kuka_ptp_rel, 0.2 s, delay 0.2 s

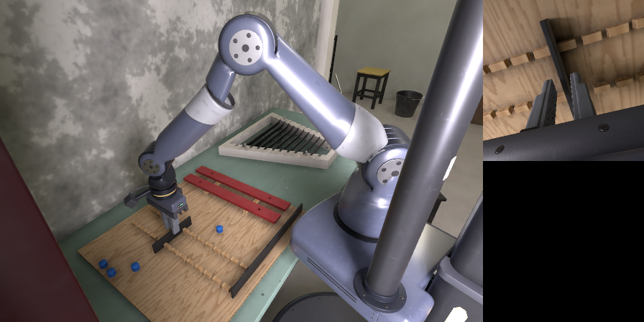R joints -47 56 77 0 46 120, 410 372 53, 0 0 -100, 96 29 0, 20. Torso joints 529. Base. Camera -171 535 615, 70 -49 -53, -59 -81 -3

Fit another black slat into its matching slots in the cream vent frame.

PTP_REL {A1 0.07, A2 0.67, A3 -0.31, A4 -0.02, A5 -0.23, A6 -0.05}
